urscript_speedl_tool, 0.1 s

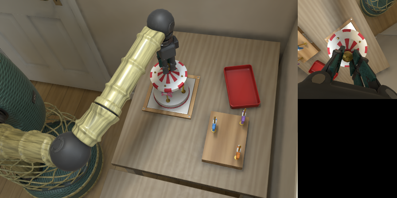R -71 956 697, -1 100 1, -38 -1 92, 25. Camera 1177, -13 86 50, 99 15 0

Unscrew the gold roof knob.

speedl(in_tool([0.004, -0.001, 0.003, 0.03, -0.01, -0.02]), a=5)
rq_move(171)
